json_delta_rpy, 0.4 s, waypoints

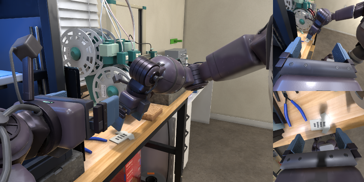R 512 -37 996, 36 0 -93, -13 -99 -5, 94. L 429 230 1147, 15 -99 -7, -99 -15 1, 94. Camera 187 484 1270, 47 -84 -28, -88 -48 -1

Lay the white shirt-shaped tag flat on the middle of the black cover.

{"right": {"position": {"x": 23.9, "y": -5.8, "z": -60.7}, "rotation": {"roll": -3.1, "pitch": -5.8, "yaw": -3.1}}, "left": {"position": {"x": -0.4, "y": -0.2, "z": 0.2}}}
